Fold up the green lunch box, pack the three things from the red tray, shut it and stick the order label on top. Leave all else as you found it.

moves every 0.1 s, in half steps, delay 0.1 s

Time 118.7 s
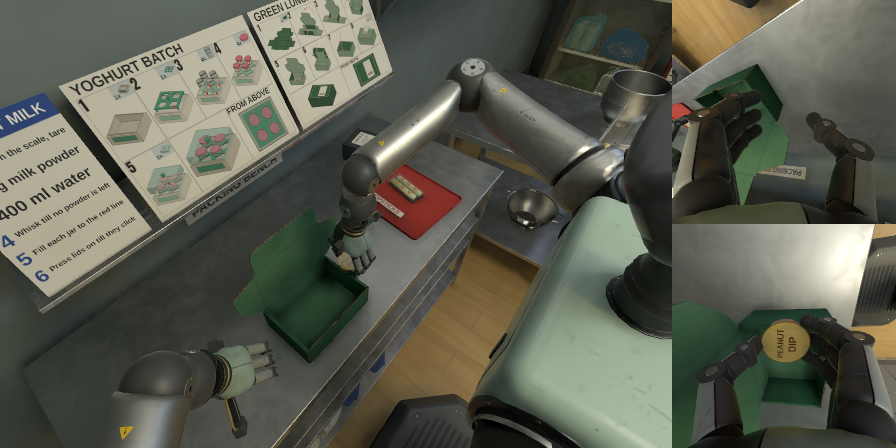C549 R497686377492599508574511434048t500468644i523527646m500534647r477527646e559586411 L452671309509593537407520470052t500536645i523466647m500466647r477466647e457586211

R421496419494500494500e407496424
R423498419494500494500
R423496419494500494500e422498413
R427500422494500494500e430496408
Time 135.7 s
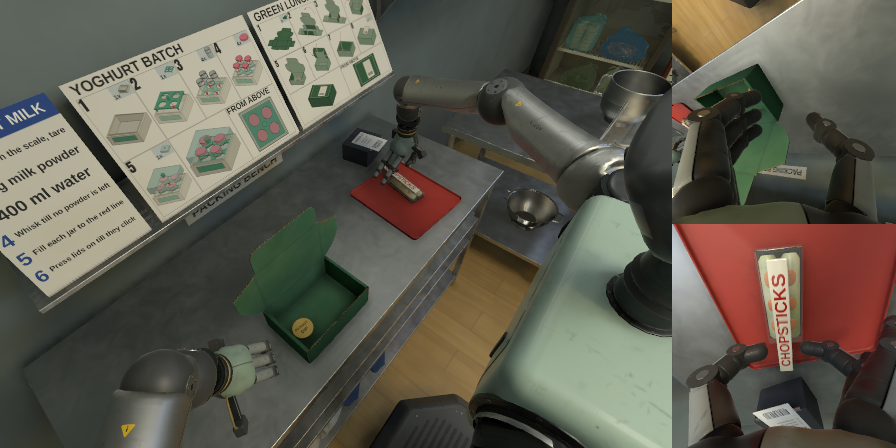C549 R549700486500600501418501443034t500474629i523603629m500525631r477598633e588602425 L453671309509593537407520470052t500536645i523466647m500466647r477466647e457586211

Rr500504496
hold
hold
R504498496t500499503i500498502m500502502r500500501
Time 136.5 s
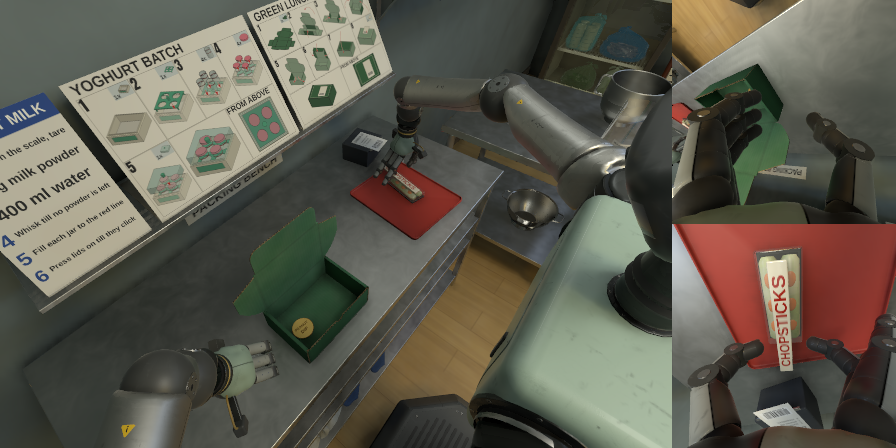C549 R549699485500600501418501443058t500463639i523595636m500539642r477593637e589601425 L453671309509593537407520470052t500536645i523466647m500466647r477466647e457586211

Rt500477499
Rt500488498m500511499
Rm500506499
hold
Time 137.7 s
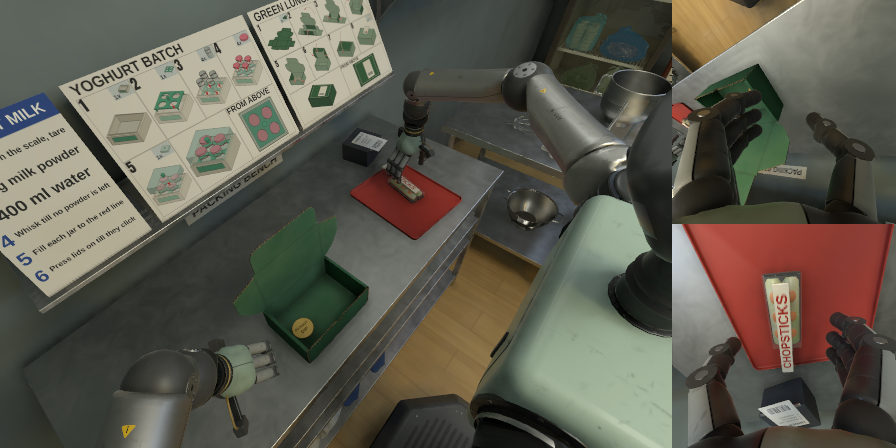C549 R553694480500600501418501443098t500440646i523557647m500555647r477558647e600596427 L453670309508593537407520470052t500536645i523466647m500466647r477466647e457586211

R504502498t500507500i500496500m500496500r500496500
R502506498t500508499i500497500m500497500r500496500
Rt500499500i500498500m500498500r500498500
Rt500509500i500491500m500493500r500492500
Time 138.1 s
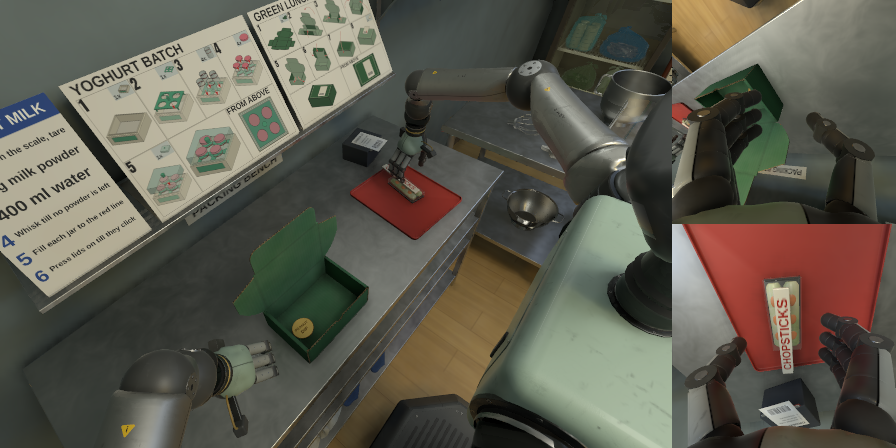C549 R554694479500600501418501443084t500447645i523549647m500549647r477550647e602595427 L453671309509593537407520470052t500536645i523466647m500466647r477466647e457586211

R502498498t500500499i500499500m500499500r500498500
Rt500503500
Rt500501500
Rt500502500
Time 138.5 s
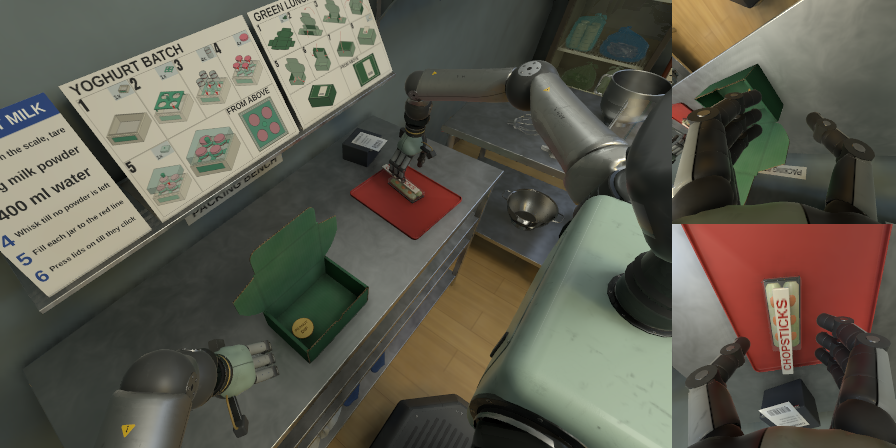C549 R554694479500600501418501443079t500450645i523546647m500546647r477546647e602596427 L453671309509593537407520470052t500536645i523466647m500466647r477466647e457586211

hold
R500498498
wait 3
R502524498
R502550498
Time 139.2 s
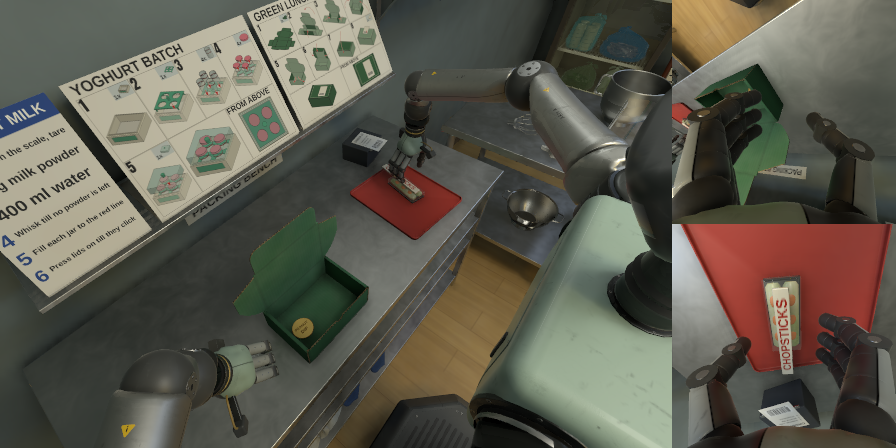C549 R554697479500600501418501443078t500451645i523547647m500547647r477547647e601597427 L453670309508593537407520470052t500536645i523466647m500466647r477466647e457586211

R502556500
R502552500
R502546498
R502538498
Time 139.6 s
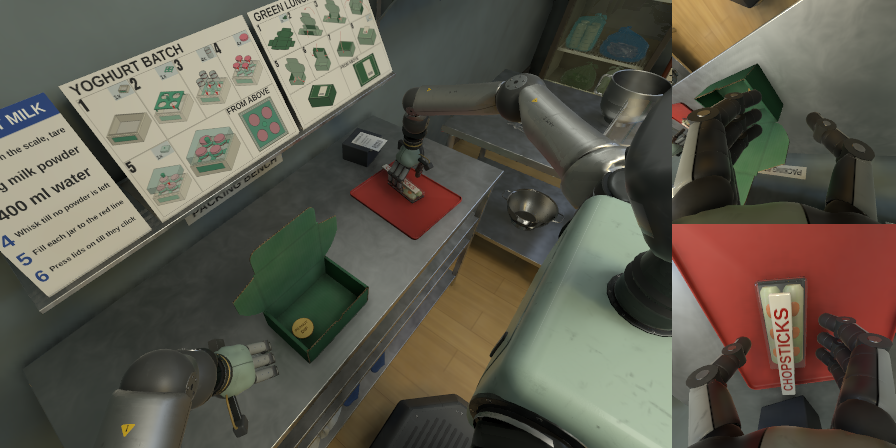C549 R554708479501600500418501443078t500451645i523547647m500547647r477547647e598602427 L453671309509593537407520470052t500536645i523466647m500466647r477466647e457586211

R500524498
R502512498t500502500i500498500m500499500r500499500
R500504498t500505500i500495500m500495500r500495500
Rt500508500i500492500m500492500r500492500
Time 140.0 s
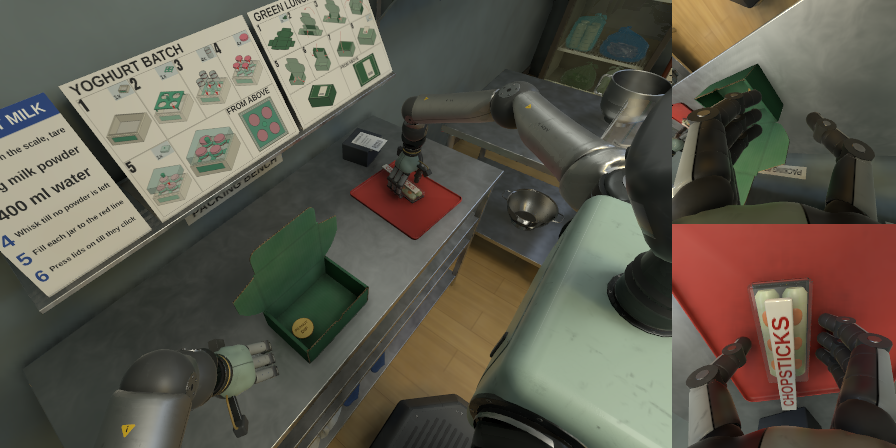C549 R554713479500600501418501443077t500452645i523546647m500547647r477546647e596606427 L453671309509593537407520470052t500536645i523466647m500466647r477466647e457586211

R502500498t500511500i500490500m500490500r500489500
R502500498t500510500i500489500m500489500r500489500
Rt500510500i500488500m500488500r500489500
R502496498t500505500i500495500m500495500r500501500
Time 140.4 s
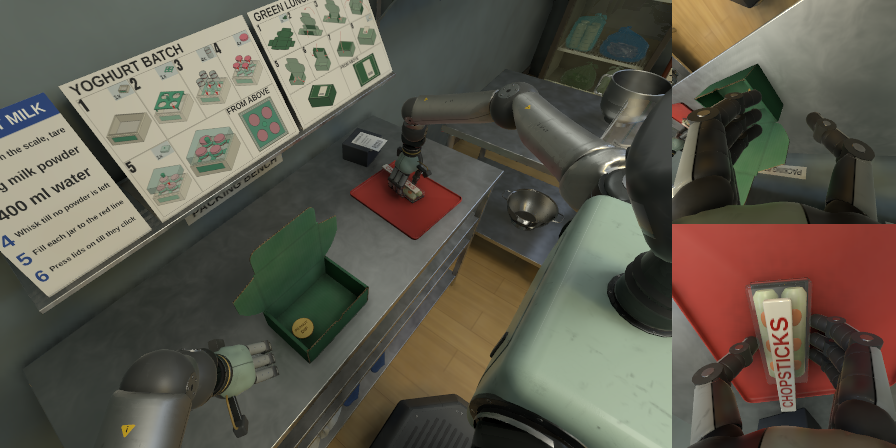C549 R554713479500600501418501443056t500462645i523535647m500535647r477535647e596607426 L453671309509593537407520470052t500536645i523466647m500466647r477466647e457586211

Rt500503499i500500499m500500499r500499499
Rt500509498i500498499m500498499r500497499
Rt500514497i500494499m500494499r500493499
Rt500514497i500493499m500493499r500493499
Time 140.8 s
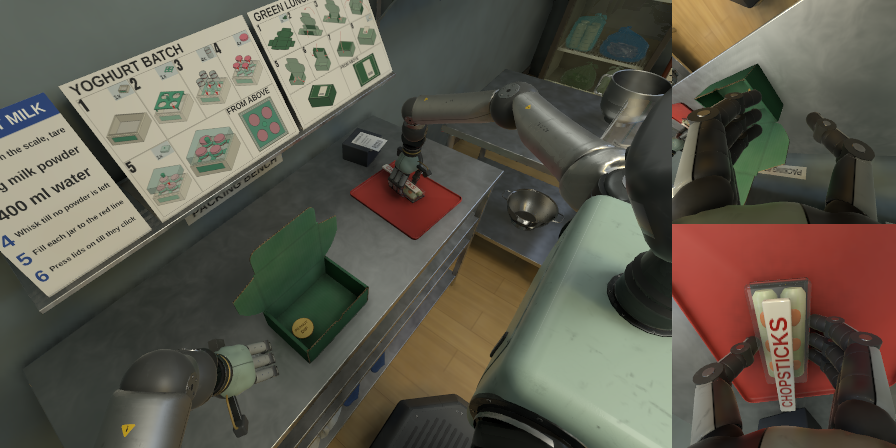C549 R554713479500600501418501443054t500463645i523535647m500535647r477535647e596607427 L453671309509593537407520470052t500536645i523466647m500466647r477466647e457586211

Ri500492499m500492499r500492499
hold
Ri500492499
R502496496
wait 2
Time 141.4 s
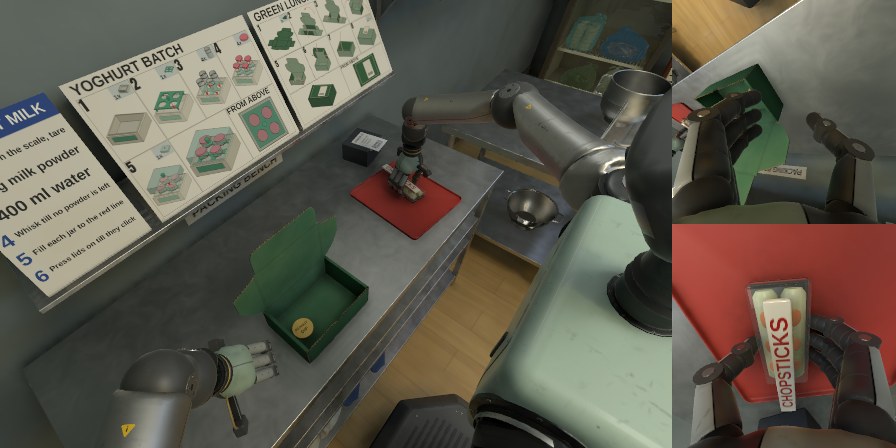C549 R554713479500600501418501443053t500464645i523534647m500534647r477534647e596606427 L453671309509593537407520470052t500536645i523466647m500466647r477466647e457586211

hold
R500484498
R500468498
R502438498
R502412496
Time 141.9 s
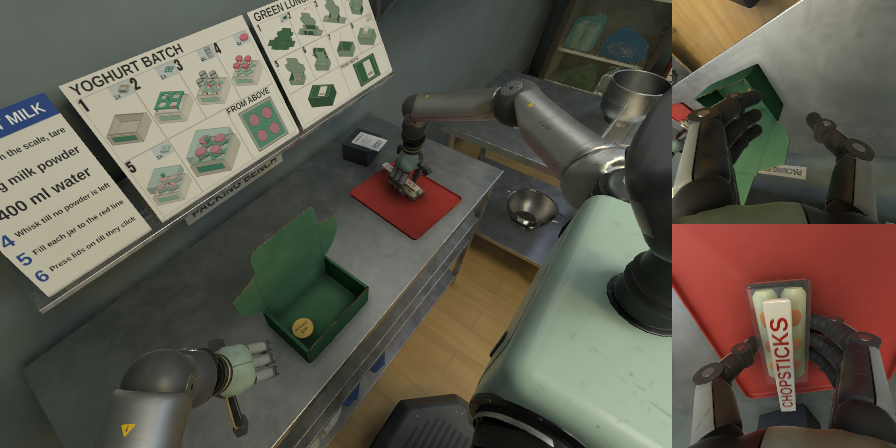C549 R554710479500600501418501443053t500464645i523534647m500534647r477534647e597605427 L453671309509593537407520470052t500536645i523466647m500466647r477466647e457586211

R497406486
R494422476500496500500
R488442467502480500500e518462499
R481462453504464500500e516466497
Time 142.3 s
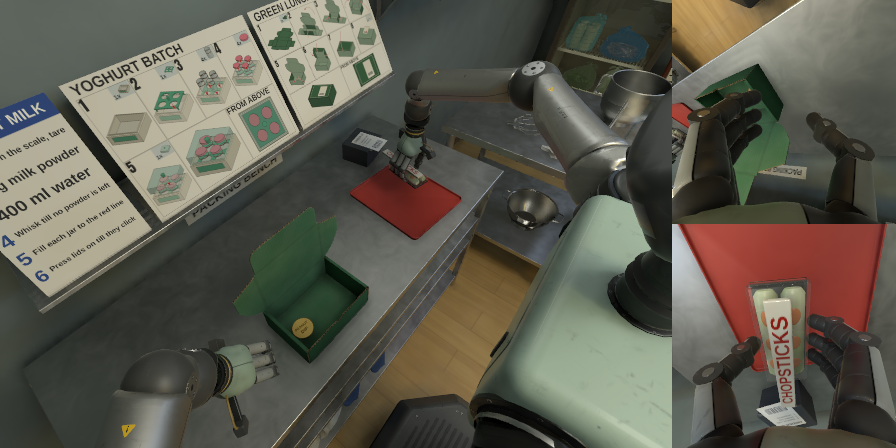C549 R553692477500600501419501442053t500463645i523534647m500534647r477534647e604595427 L453671309509593537407520470052t500536645i523466647m500466647r477466647e457586211

R476480441504454500500
R473490430506450498500
R469492426506448500500
R471496426506450500500
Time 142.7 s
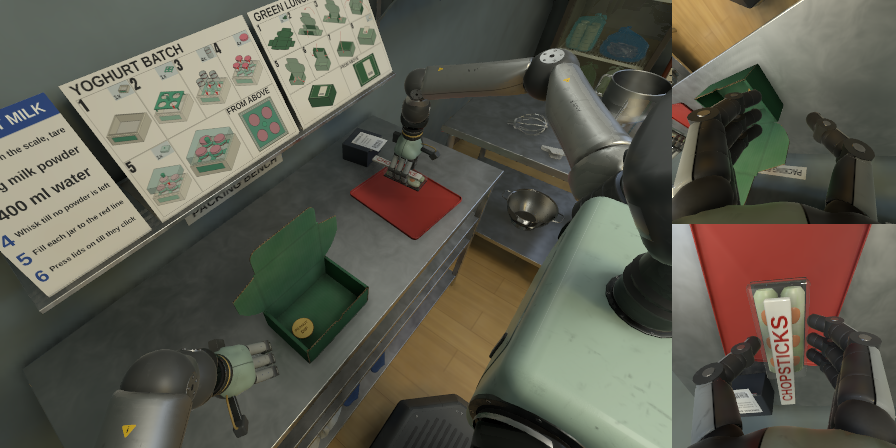C549 R548687465500600505442504419053t500464645i523534647m500534647r477534647e609589427 L453671309509593537407520470052t500536645i523466647m500466647r477466647e457586211

R471498428506450500500
R471498426506450500500
R471496426506450500500
R469496424506448500500e484486499
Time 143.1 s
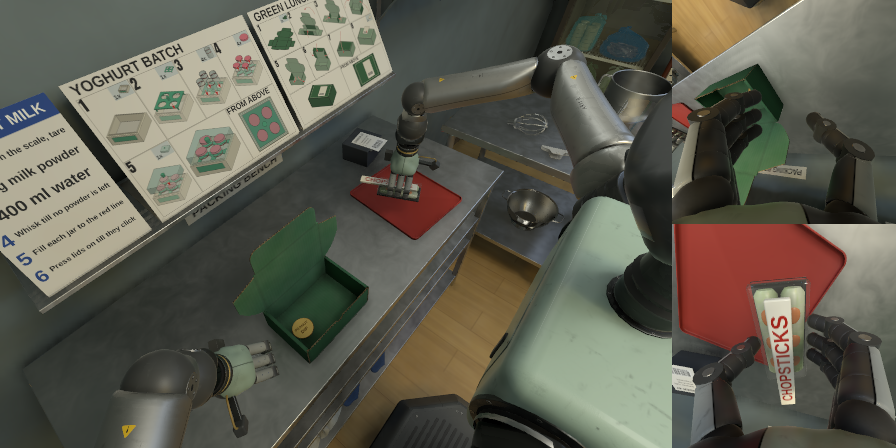C549 R541687447497599510482510402053t500464645i523534647m500534647r477534647e611588426 L453671309509593537407520470052t500536645i523466647m500466647r477466647e457586211

R469496426506450500500
R471496428506452500500
R473498426506450500500
R471498426504450500500
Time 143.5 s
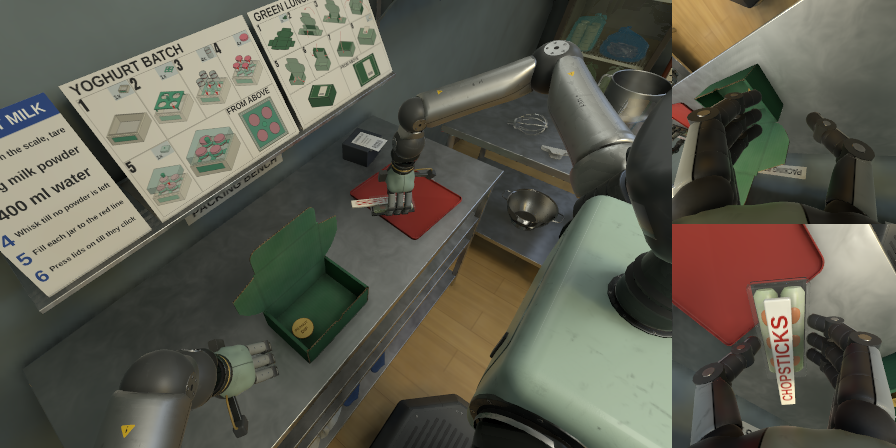C549 R535686433493599513516514402053t500464645i523534647m500534647r477534647e608585426 L453671309509593537407520470052t500536645i523466647m500466647r477466647e457586211

R469498426506448500500
R467496428506450500500e456486495
R467496430506450500500e453484493
R464496432506452500500e447490491
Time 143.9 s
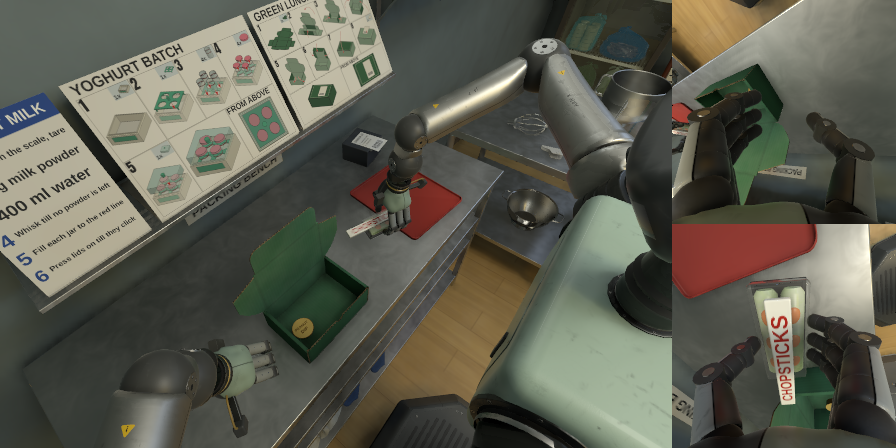C549 R527686414488598514556519419053t500464645i523534647m500534647r477534647e598583425 L453670309508593537407520470052t500536645i523466647m500466647r477466647e457586211

R455498427500466498500e427492485
R445496421496480494500
R435496418494492492500
R424496415492498493500
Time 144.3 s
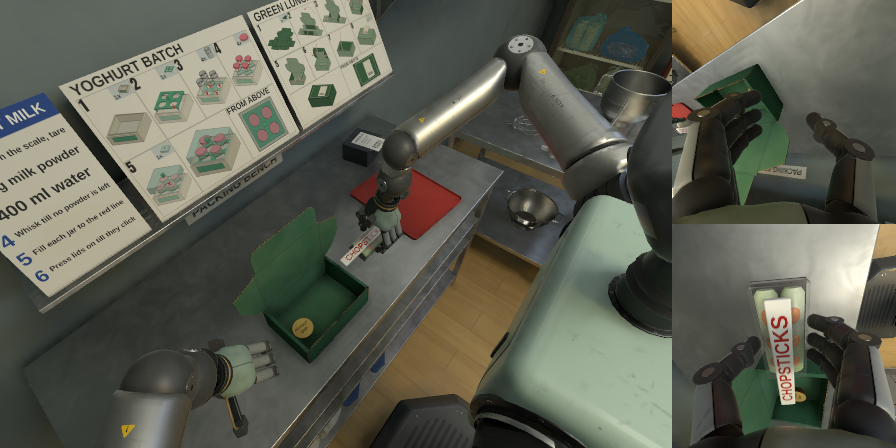C549 R518686400487598512573518434053t500464645i523534647m500534647r477534647e585581422 L453671309508593537407520470052t500536645i523466647m500466647r477466647e457586211

R423496419491500491500
R423494421491500491500e396502444
R421496419491500491500e402504438
R425498425492500493500e412514437
